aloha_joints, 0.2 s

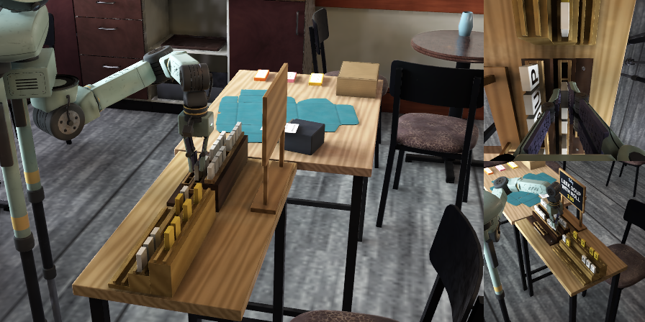R joints -35 103 74 117 71 98 28, 594 -181 109, 0 0 -100, -91 40 0, 11. Torso joints 584. Base. Camera 438 -1716 852, 16 89 -43, 98 -18 0
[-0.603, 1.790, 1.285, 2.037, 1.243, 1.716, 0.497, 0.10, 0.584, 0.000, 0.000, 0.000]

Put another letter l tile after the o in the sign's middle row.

[-0.604, 1.785, 1.292, 2.042, 1.250, 1.711, 0.496, 0.07, 0.584, 0.000, 0.000, 0.000]
